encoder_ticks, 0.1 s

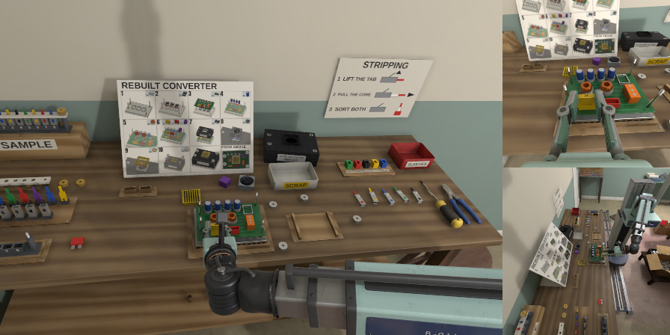R joints 20 75 41 39 -74 -67 -81, 536 -392 87, -1 -94 -35, -100 1 0, 28. Torso joints 660. Base. Camera 595 152 753, -18 -74 -64, -98 16 9
2276,2896,41,39,1205,1286,1124,28,660,0,0,2048

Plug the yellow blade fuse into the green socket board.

2277,2890,42,40,1208,1288,1128,0,660,0,0,2048
